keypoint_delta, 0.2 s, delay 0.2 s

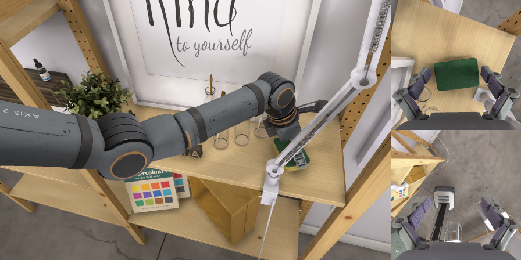R 361 373 54, 0 100 0, 48 0 -88, 106. L 210 581 417, 37 93 1, 6 -1 -100, 106. Camera 612, -7 75 65, 100 10 0

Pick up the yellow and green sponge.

R500500500498501504502500496 L496508500502497498503499498
